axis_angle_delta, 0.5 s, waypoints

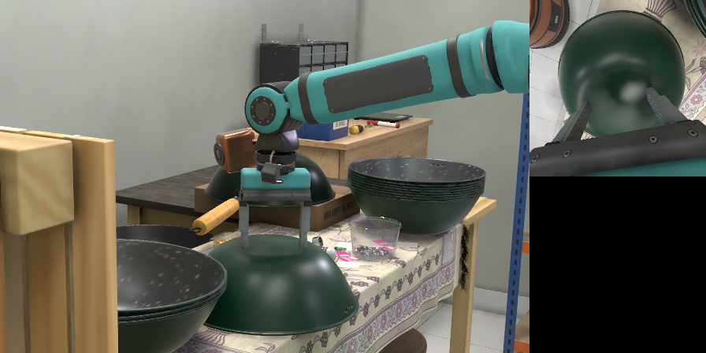R 582 501 113, 0 0 -100, 13 99 0, 88. Camera -719 845 492, 95 -24 -20, -24 -97 2

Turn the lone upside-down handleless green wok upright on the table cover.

position: -2.8 -2.9 -0.4; rotation: 0.10 0.93 0.35 0.3; gripper: 8.8
